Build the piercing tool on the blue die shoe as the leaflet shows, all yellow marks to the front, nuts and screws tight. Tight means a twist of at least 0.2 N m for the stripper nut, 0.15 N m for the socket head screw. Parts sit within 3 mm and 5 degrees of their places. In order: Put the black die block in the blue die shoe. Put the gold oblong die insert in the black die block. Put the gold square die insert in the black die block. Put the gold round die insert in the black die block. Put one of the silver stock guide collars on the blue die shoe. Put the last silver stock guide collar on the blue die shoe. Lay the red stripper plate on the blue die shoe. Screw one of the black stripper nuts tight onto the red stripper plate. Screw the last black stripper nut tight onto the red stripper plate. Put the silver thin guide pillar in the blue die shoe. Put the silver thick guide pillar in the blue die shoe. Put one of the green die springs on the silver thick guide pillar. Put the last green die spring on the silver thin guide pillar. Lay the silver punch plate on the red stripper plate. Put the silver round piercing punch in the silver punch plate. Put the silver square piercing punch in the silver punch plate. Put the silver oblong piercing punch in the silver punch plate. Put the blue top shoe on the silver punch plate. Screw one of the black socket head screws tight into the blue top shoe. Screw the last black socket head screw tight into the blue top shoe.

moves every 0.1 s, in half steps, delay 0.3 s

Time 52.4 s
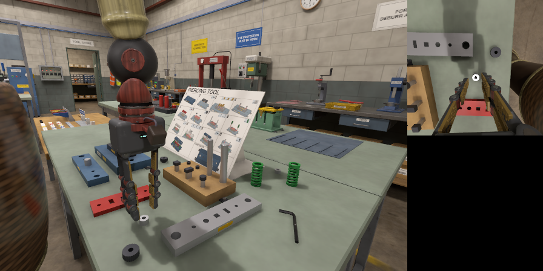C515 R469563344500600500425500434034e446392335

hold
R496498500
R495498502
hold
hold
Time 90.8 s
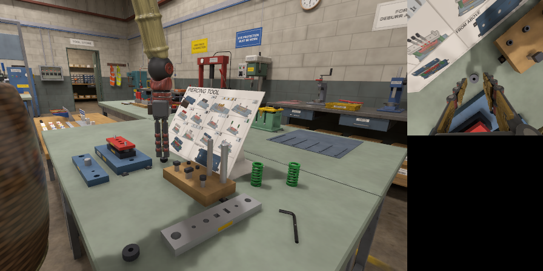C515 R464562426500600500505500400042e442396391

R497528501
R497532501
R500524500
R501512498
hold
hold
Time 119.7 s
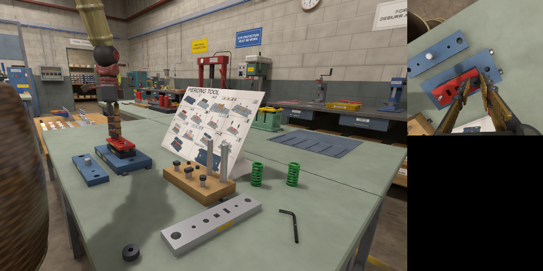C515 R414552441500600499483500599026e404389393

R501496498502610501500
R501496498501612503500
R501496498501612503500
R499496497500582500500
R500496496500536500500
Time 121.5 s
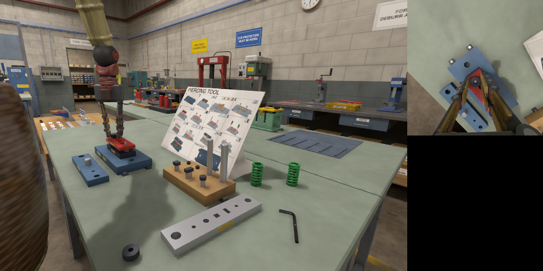C515 R414552441500600500599500511032e404388393

R501498498500408500500
R499496497500392500500
R500496496500390500500
R502496496501388498500
R502496496501388498500
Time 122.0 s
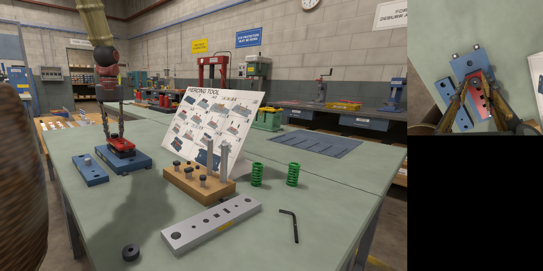C515 R414552441500600500589500546033e405389393

R501496498500390500500
R501496498498390499500
R501498498500390500500
R499498497500390500500
R502496496501390498500
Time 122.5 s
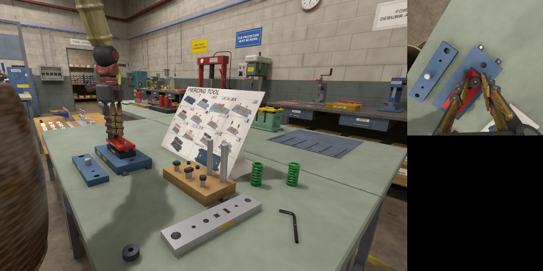C515 R414552441500600500505500600033e405389393

R502496496501388498500
R502496496500388500500
R501496498500390500500
R500496500500390500500
R499496497501388498500
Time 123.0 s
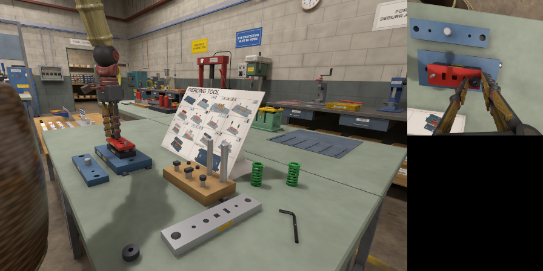C515 R414552441500600500416500554033e405389393

R501496498501388498500
R502496496501390498500
R501498498500390500500
R499498497498390499500
R501496498501390498500
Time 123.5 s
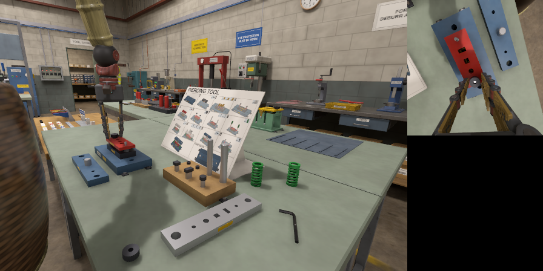C515 R414552441500600500411500454033e405389393

R500496496501390498500
R500496496500390500500
R499496497500388500500
R501498498500388500500
R502498496500400500467
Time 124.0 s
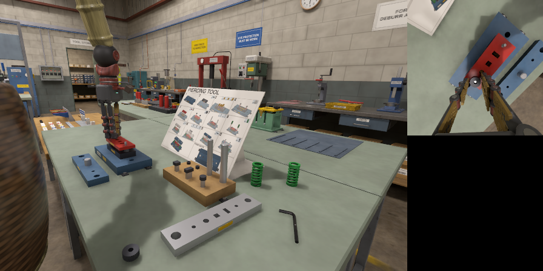C515 R414552441500600500484500401033e404389393

R502496496500440500500
hold
hold
hold
hold
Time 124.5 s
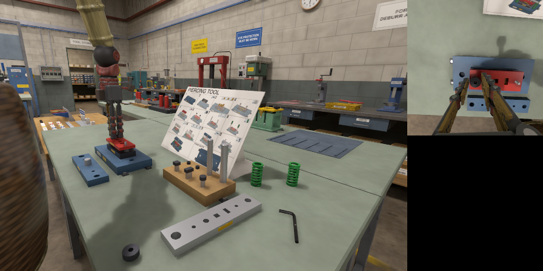C515 R414552441500600500574500433032e405389393

R499498497500510500500
R499498497500550500500
R501498498500592500500
R501498498500608500500
R502498496500610500500
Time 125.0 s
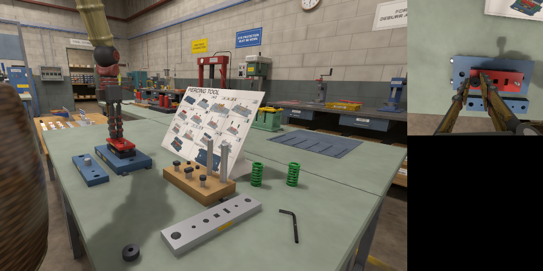C515 R414552441500600500573500431025e405389393

R500496496502612501500
R500496496502612501500
R500496496502610501500
R500496496502610501500
R500496496501612503500
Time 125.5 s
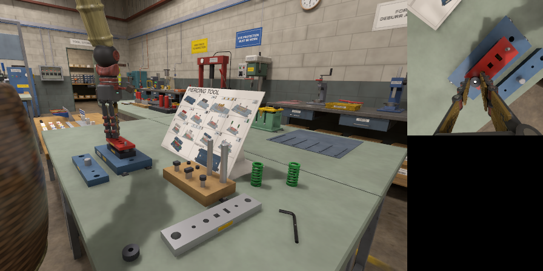C515 R414552441500600500496500400025e405389393

R500496496501612503500
R500496496500612500500
R500496496499610502500
R500496496499610502500
R500496496501612503500
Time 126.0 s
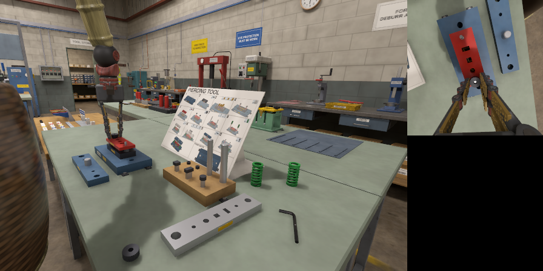C515 R414552441500600500411500454025e405389392

R500496496502612501500
R499496497501610503500
R499496497501610503500
R499496497501612503500
R499496497502612501500
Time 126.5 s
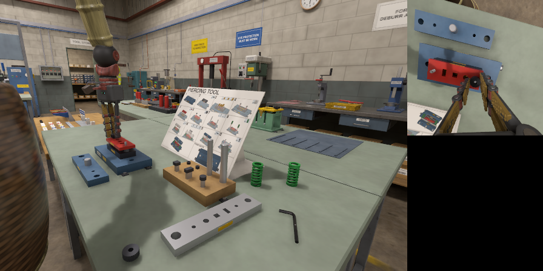C515 R414552441501600500422500562025e404389392

R499496497502612501500
R499496497501612503500
R499496497501612503500
R502498496500612500500
R499496497500612500500
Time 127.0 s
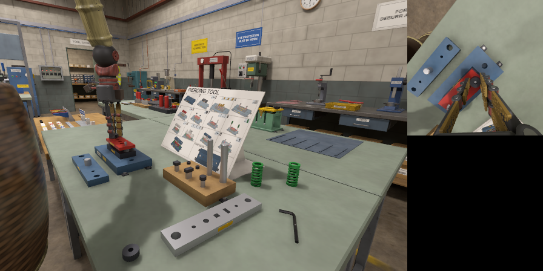C515 R414552441501600500504500600026e404389392

R499496497502612501500
R500496496502602501500
R501496498501562503500
R500498496499522502500
hold
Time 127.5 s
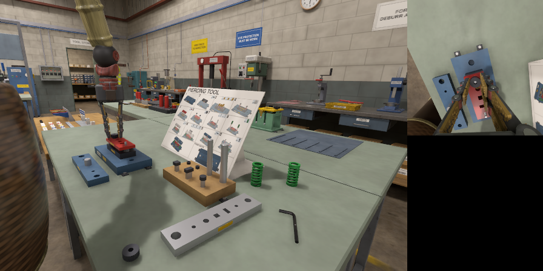C515 R414552441501600500593500537026e404389392

hold
R500498496500500500510
hold
hold
hold
hold
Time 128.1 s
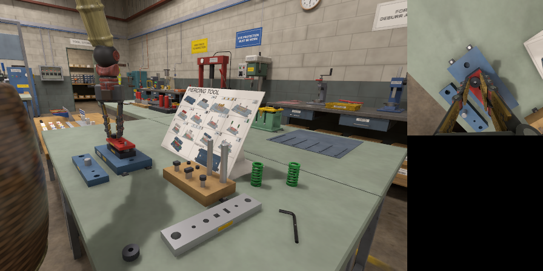C515 R414552441500600500599500511025e404389392

hold
hold
hold
R501486498
R502472496500500500506
R507458483500494500500
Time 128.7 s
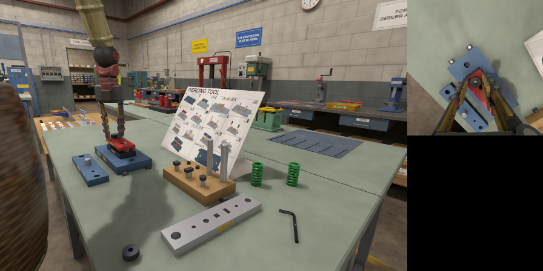C515 R414552441500600500599500511036e405390392

R516454463500486500500
R530462436500470500500
R541478409500456500500
R551492391500444500500
R554500384498436499500
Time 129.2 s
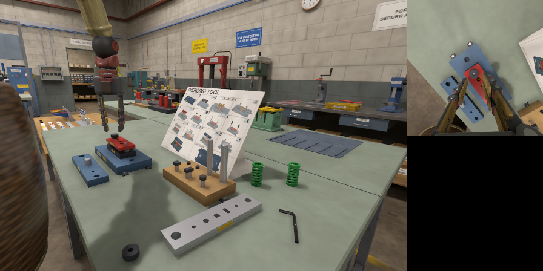C515 R416544436500600500598500519041e405383387

R555506382499430497500
R553508381499426497500
R554510380498424499500
R556512380498422499500
R558512381499422497500
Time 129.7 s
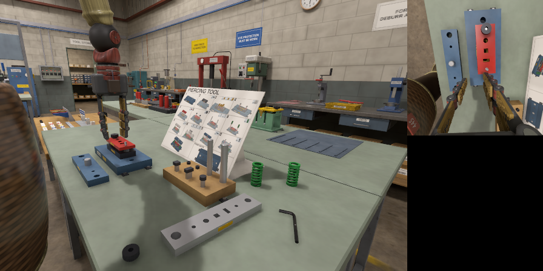C515 R430543407500600501572500569042e414376373

R556512380497422497500
R556512380497420497500
R554512380496422498500
R555512382498426499500
R554512384498428499500
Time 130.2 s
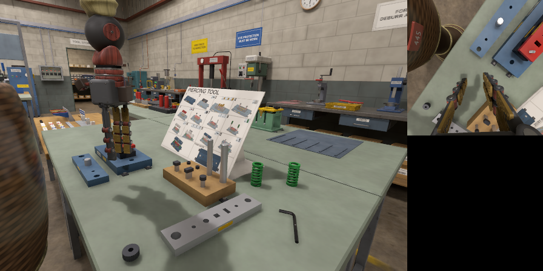C515 R445547375500600501507499600042e427375358

R556516385498428499500
R554518384500430500500
R556518389498438499500
R553520397497446497500
R539526419497458497500
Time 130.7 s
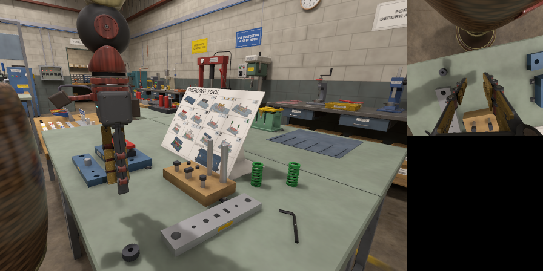C515 R459552344499600501442499581042e451377343

R529530443496472498500
R521528467496484498500
R512522488
R503512497
hold
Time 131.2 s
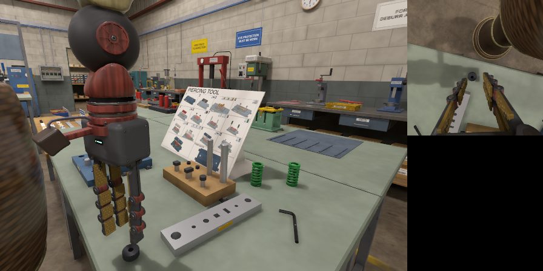C515 R469560322499600501415499552042e461386321

hold
hold
hold
hold
R497498501
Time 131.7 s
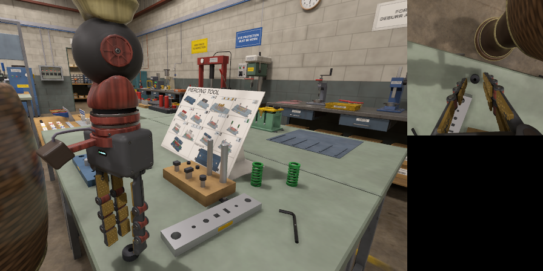C515 R470563321500600500414500551042e459389320

R497498503
hold
hold
hold
R498512499500498500500
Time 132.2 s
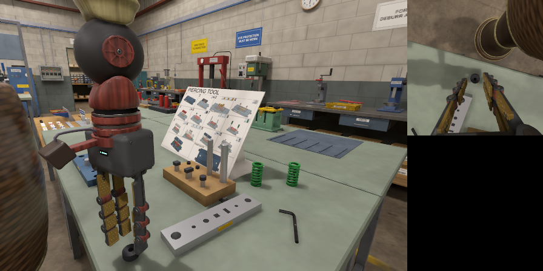C515 R470563322500600500414500551042e459389320

R499528502
R497530501
R497522501
R496512498
R496502498
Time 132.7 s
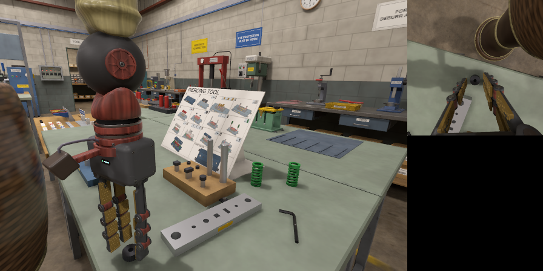C515 R470567322500600500414500551042e460393320

R498496499
R497496501500500500474
hold
hold
hold
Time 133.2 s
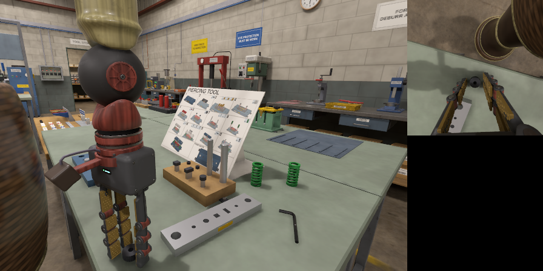C515 R470570322500600500414500551042e460396320

hold
hold
hold
hold
hold
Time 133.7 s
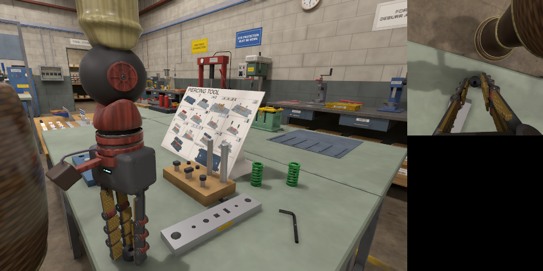C515 R470570322500600500414500551027e460396321

hold
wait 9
R496488498
R496476500e491482505
R492462514500492500500e473468512
R485452530500482500500
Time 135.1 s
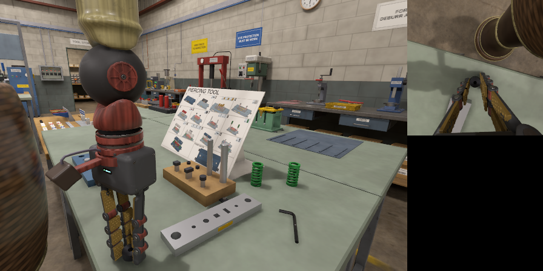C515 R470570322500600500414500551025e460396321

R473444562500462500500
R466446583500448500500
R460458598500434500500
R457464606502424501500e467470577
R456470607502418501500
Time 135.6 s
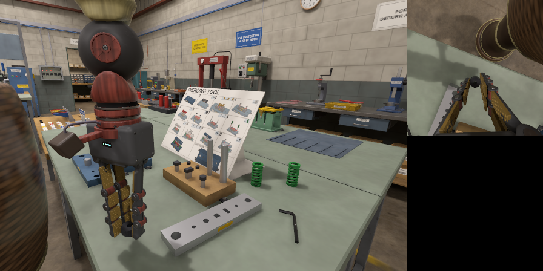C515 R468560329500600500407500538025e451387326

R453472608502416501500
R455472609502412501500
R452474608501410503500
R453474608501410503500
R455474609501410503500
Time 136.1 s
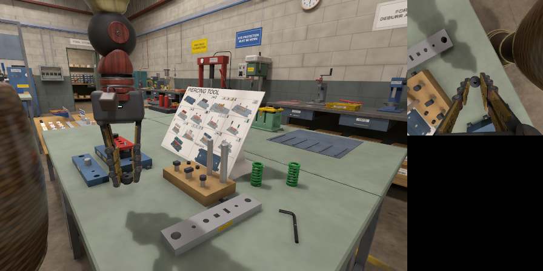C515 R457551356501600499405501469025e438379345

R456474607502410501500
R458474608502412501500
R456478607501414503500
R458482608501418503500
R460490603504426502500
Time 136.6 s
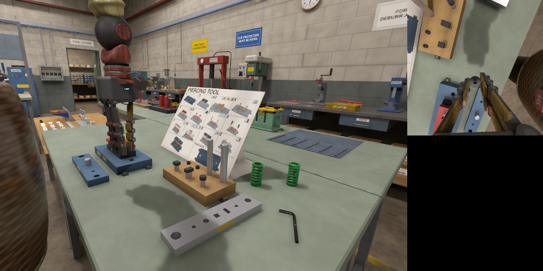C515 R445544386501600499459499409025e425375360

R464498593504436502500
R473514569502452501500
R485524546502470501500
R493526521502486501500
R499518506
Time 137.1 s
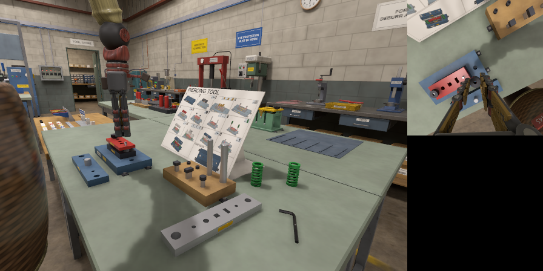C515 R435541411500600499524499403025e415377372

R501508498
hold
hold
hold
R501498498
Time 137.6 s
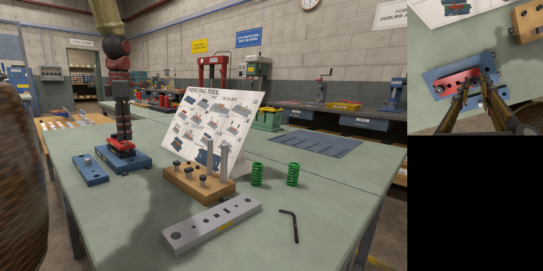C515 R432547420500600500542500409025e415382379

R502498496
hold
hold
R502496496
hold
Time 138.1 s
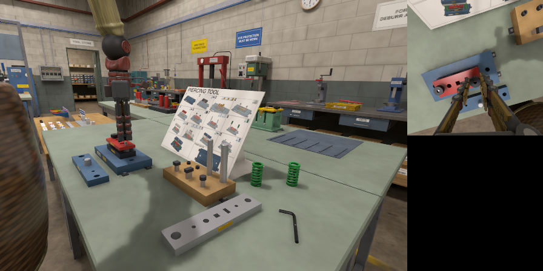C515 R432548420500600500542500409025e415383379

hold
R501498498
R501502498500498500500
R501502498
R501502498
R501500498
R502500496
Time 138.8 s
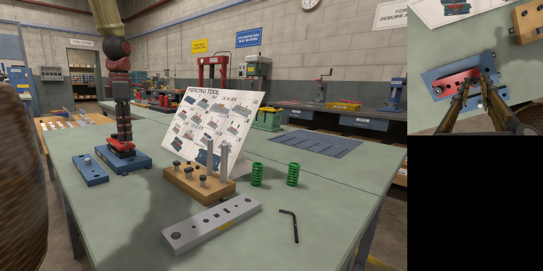C515 R432548420500600500543500410025e416383379

R502500496
R500502496
R499504497
R501506498
R502506496
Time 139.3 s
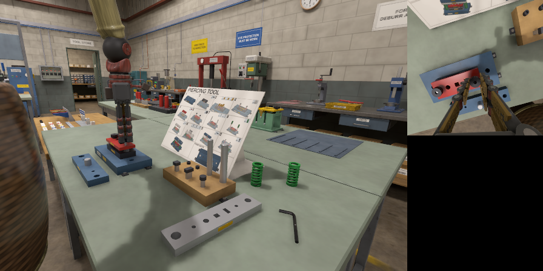C515 R432549420500600500543500410025e416384380

hold
hold
R502496496
hold
hold
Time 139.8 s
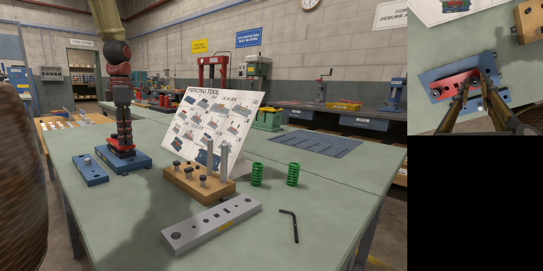C515 R432551420500600500543500410025e416385381

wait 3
R501496498502548501500
R501496498502598501500
R501496498502616501500
R502496496502616501500
R502496496502616501500
R502496496500616500500
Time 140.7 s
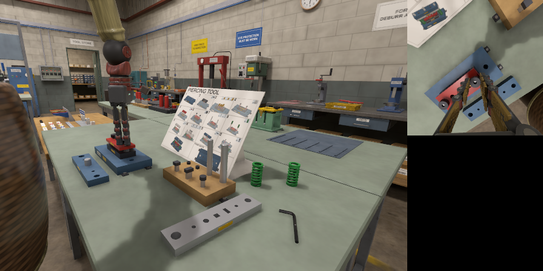C515 R432551420500600500498500400025e416385381

R502496496500616500500
R502496496502616501500
R502496496502616501500
R502496496502616501500
R500496496500616500500
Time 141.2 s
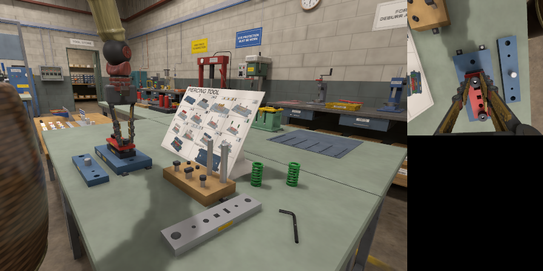C515 R432551421500600500410500456025e416385381

R500496496500616500500
R500496496501616503500
R500496496501616503500
R500496496502616501500
R500496496502616501500
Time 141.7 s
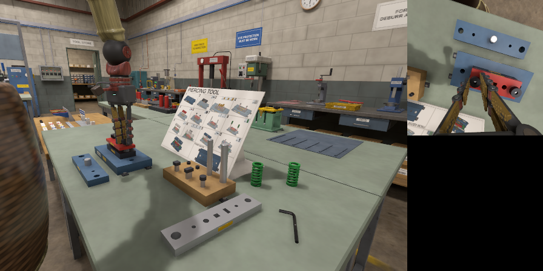C515 R432551421501600500414501550025e416385381

R500496496502616501500
R499496497502616501500
R499496497502616501500
R499496497502616501500
R499496497504618502500
